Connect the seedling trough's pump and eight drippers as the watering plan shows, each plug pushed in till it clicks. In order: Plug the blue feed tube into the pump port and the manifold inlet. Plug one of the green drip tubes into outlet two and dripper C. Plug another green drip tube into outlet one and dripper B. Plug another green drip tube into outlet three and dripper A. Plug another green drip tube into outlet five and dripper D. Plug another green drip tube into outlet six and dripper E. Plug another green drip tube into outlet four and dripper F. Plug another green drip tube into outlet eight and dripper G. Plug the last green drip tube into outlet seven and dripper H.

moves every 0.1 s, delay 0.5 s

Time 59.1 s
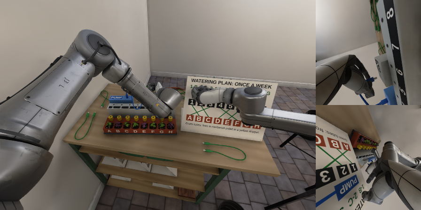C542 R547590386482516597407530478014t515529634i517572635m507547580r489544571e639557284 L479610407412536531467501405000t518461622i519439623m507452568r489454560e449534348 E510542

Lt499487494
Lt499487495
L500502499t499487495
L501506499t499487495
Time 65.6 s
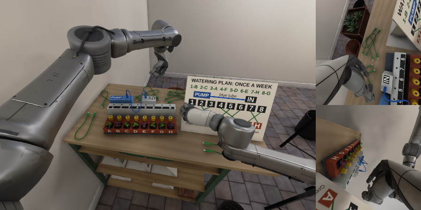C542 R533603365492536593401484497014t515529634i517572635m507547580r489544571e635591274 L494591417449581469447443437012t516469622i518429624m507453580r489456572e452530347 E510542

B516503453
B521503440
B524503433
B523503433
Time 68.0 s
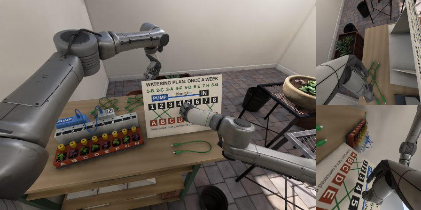C542 R532603365491536593401484497014t515529634i517572635m507547580r489544571e635591274 L484596419463585464445448435012t516469622i518429624m507453580r489456572e442533348 E510542

L448531494502494480500
L446529492502496480500
L445527491503497481500e463530478
L446523489503497481500e470528481
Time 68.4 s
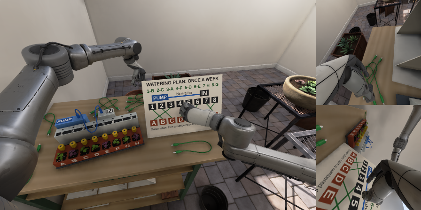C542 R533603365491536593401484497014t515529634i517572635m507547580r489544571e635590274 L465610420489591460442461428012t516469622i518429624m507453580r489456572e418540346 E510542

L448520487502498482500e478527482
L454518487501499485500e488526488
L463518488500500488500e498524493
L476518490500500491500
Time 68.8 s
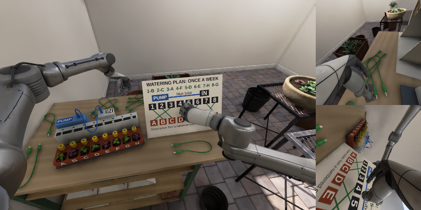C542 R533603365491536593401484497014t515529634i517572635m507547580r489544571e636590274 L445623418517591463439480423012t516469622i518429624m507453580r489456572e397552337 E510542

L487517492499500494500
L495511494
hold
hold
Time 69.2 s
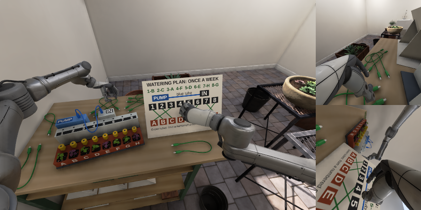C542 R533603365491536593401484497014t515529634i517572635m507547580r489544571e636590274 L426631414538586466438496421012t516469622i518429624m507453580r489456572e386562329 E510542

hold
hold
hold
L502498499
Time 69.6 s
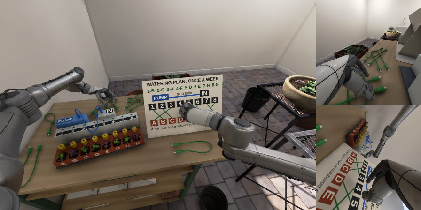C542 R533603365492536593401484497014t515529634i517572635m507547580r489544571e636590274 L421637411545583466438501421012t516469622i518429624m507453580r489456572e386569328 E510542

L503498498
L503498498
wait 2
L503502491
L505505484
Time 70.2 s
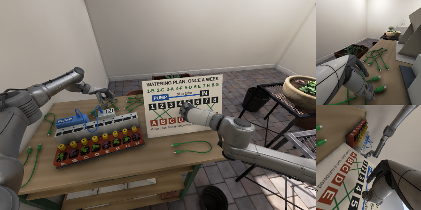C542 R533603365492536593401484497014t515529634i517572635m507547580r489544571e636591274 L421637411544583465438500421012t516469622i518429624m507453580r489456572e386569328 E510542

L505508479501499500500
L505510480
L504514485
L504517491
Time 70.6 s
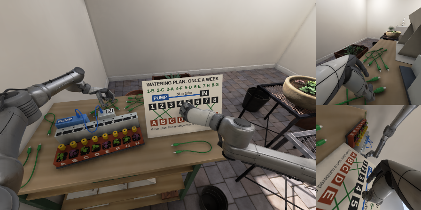C542 R533603365492536593401484497014t515529634i517572635m507547580r489544571e636591274 L421637411544583465438500421012t516469622i518429624m507453580r489456572e386569328 E510542

L502515495
L501510497500499500500e505504504
L501504498e504501504
hold
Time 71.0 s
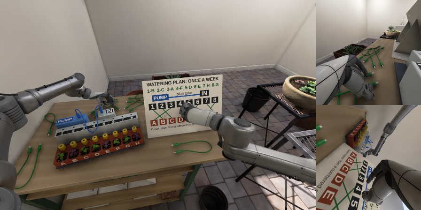C542 R533603365491536593401484497014t515529634i517572635m507547580r489544571e636591274 L423642404544583466439501421012t516469622i518429624m507453580r489456572e378569322 E510542

L501501499
Lt500501501
Lr501500499
Lt500499501i500502500
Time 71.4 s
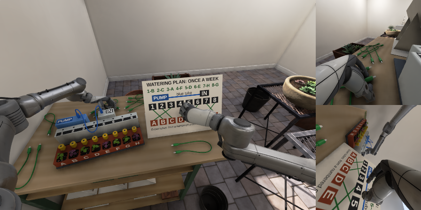C542 R533603365491536593401484497014t515529634i517572635m507547580r489544571e636591274 L424647402545583467439501420011t517469622i518429624m507453580r489456572e378572321 E510542

Lt500496500i500505500
hold
L501500499t501496500i501505500r499500501
Lt501496500i501505500
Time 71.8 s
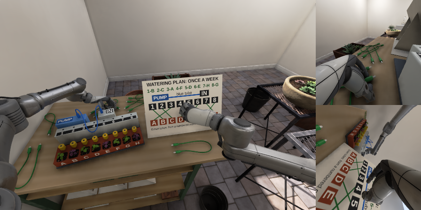C542 R533603365491536593401484497014t515529634i517572635m507547580r489544571e636591275 L424647403545583467440501420011t517469622i518429624m507453580r489456572e378572321 E510542

Li500505500
Lt501496500i500505500
Lt500496499i500505498r500500499
Lt501484494i503516491m500500498r500500497
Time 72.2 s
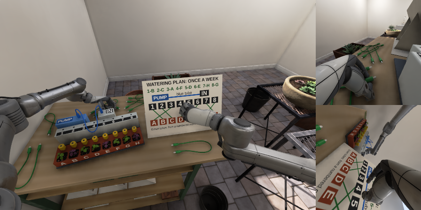C542 R533603365492536593401484497014t515529634i517572635m507547580r489544571e636591275 L424647403545583467440501420006t517466622i518433624m507453580r490456571e378572321 E510542

Lt503474488i506525483m500500496
Lt503477490i505522487r500500497
Lt501483493i503517491m500500497r500500497
Lt501488496i503513494m500500497r500500497
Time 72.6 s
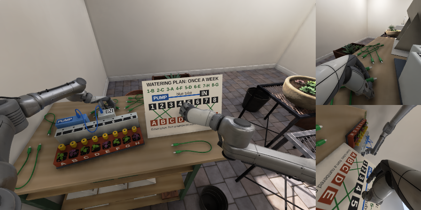C542 R533603365492536593401484497014t515529634i517572635m507547580r489544571e636591274 L424647403545583467440501420002t517463622i519437624m507453580r489456572e378572321 E510542

Lt501488496i502513494m500500497r500500497
Lt501488496m500500497r500499497
Lt501487495m500500497r500499497
Lt501487495m500500497r500499497
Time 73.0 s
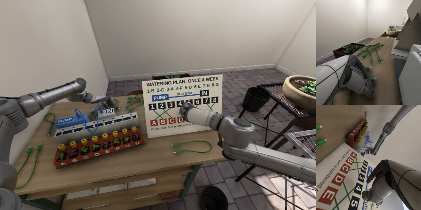C542 R533603365492536593401484497014t515529634i517572635m507547580r489544571e636591274 L424647402545583467439501420000t518461621i519439623m507453576r489456568e378572321 E510542

Lt501487495m500500497r500499497
Lt501487495m500499497
Lt501487495r500499498
Lt501487495m500499499r500499499
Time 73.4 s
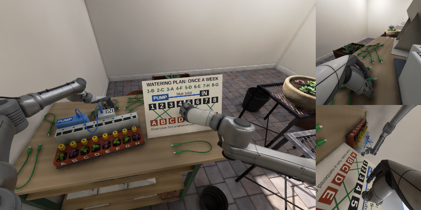C542 R533603365492536593401484497014t515529634i517572635m507547580r489544571e636591274 L424647402545583467439501420000t518461622i521439624m507453572r489456564e378572321 E510542

Lt501487495
Lt501487495
Lt501487495
Lt501487495
L500496498t501487495
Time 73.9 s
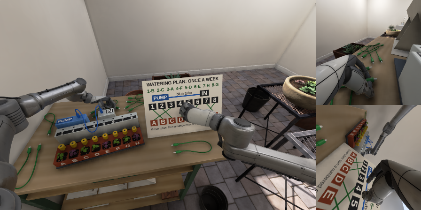C542 R533603365492536593401484497014t515529634i517572635m507547580r489544571e636591274 L424647402545583467439501420000t518461622i520439624m507452568r489454560e378572321 E510542

L500491498t501487495
L501484498501501501500t501487495
L501477498t501487495
L501471498502502502500t501487495
L500467498503503502500t501487495
L501461497503504503500t502484494i502516491
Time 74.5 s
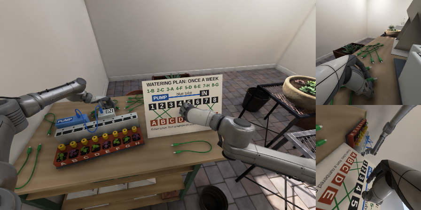C542 R533603365492536593401484497014t515529634i517572635m507547580r489544571e636591274 L424647402545583467439501420000t518461622i520439624m507452568r489453560e378572321 E510542

L501455497504505503500t502481492i503519489e494473499
L502449496505506504500t502478491i504522487
L502444496507507505500t502475489i505524485
L502442496508509507500t503473487i506526483
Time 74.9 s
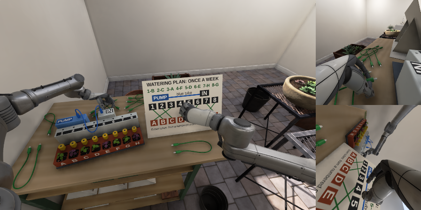C542 R533603365491536593401484497014t515529634i517572635m507547580r489544571e636591274 L424639402543584467438501421000t518461622i520439624m507452568r489453560e375567319 E510542

L503442497509510507500t503472485i506526481
L505444498510510507500t503472485e500472498
L507446498511510508500t503472485
L509446498512510508500t503472485
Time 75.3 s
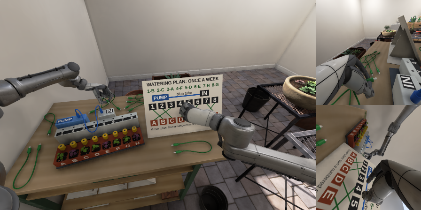C542 R533603365492536593401484497014t515529634i517572635m507547580r489544571e636591274 L424622401537588470433503426000t518461622i519439623m507452568r489453560e371555316 E510542

L511448499513510508500t503474487i505524484
L513450500514510508500t503475487i505523484
L516453501515509509500t502480491i504519489m500499499r500499499
L519455503515508509500t501486494i502514492m500499498
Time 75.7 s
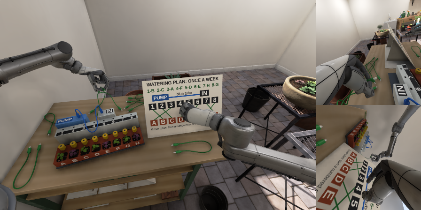C542 R533603365492536593401484497014t515529634i517572635m507547580r489544571e636591274 L424599401524595478424504436000t518461622i519440623m507452568r489453560e368543314 E510542

L522458504516508508500t501487494i502512493m500500499e508484505
L526461504516507508500t501487494
L530462504517505508500t501487494m500500501
L534464505517504508500t501487495r500501501
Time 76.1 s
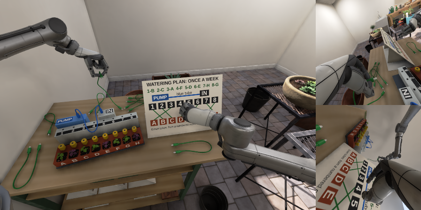C542 R533603365492536593401484497014t515529634i517572635m507547580r489544571e636590274 L427578402510599494415506448000t518461622i519440623m507452568r489453560e368535312 E510542

L538467506518503508500t501487495m500500501
L541470506517502507500t501485494i503514493
L544473505517501507500t501485494
L547476505516500507500t501482492i503516490
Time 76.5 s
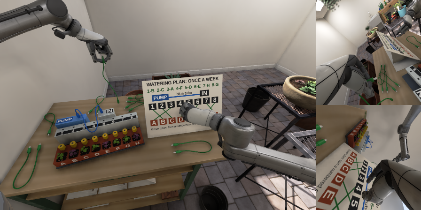C542 R533603365492536593401484497014t515529634i517572635m507547580r489544571e636590274 L435561405498599516409505459000t518461622i519440623m507451566r489453559e371528314 E510542

L550477505516499507500t502479491i502519488
L552479503516498507500t503476489i502521486e534493525
L553481502515498507500t503474487i504524484e537493525
L554483500514497506500t504471484i506526481e541494525
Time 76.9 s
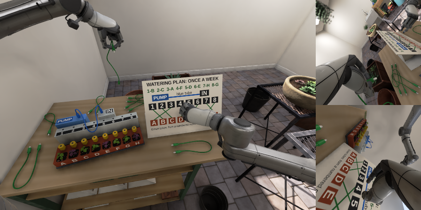C542 R533603365492536593401484497014t515529634i517572635m507547580r489544571e636590274 L450547409489591539407504464000t518461622i519440623m507451567r489453560e376524318 E510542

L554484499513496506500t504471484
L553485498512496506500t504471484
L550486497511496505500t504471485
L545488496510497505500t504471485
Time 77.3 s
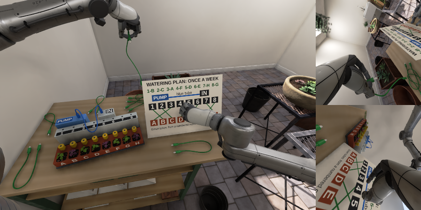C542 R533603365492536593401484497014t515529634i517572635m507547580r489544571e636590274 L469537412479579557407502463000t518461622i519440623m507451567r489453560e387522327 E510542

L538488495508498504500t504471485
L531489495507498503500t504471485
L525491496506498503500t503473486i505524483e529494505
L521493496505498502500t503476488i505522486e524494503
